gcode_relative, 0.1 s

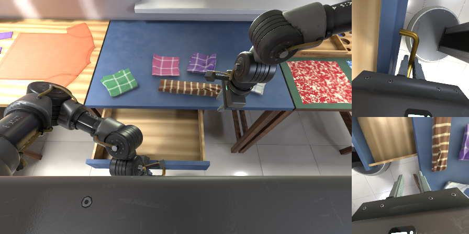R 443 -158 897, 14 14 -98, 99 0 14, 35. L 228 106 698, 1 -17 -98, -100 1 -2, 12. Base. Head 0 62. Camera 115 0 1412, 47 0 -88, 0 -100 0

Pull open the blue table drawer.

T2 G91 G1 X-1.5 Y0.0 Z0.0 A0.0 B0.3 C-0.2 S8.9
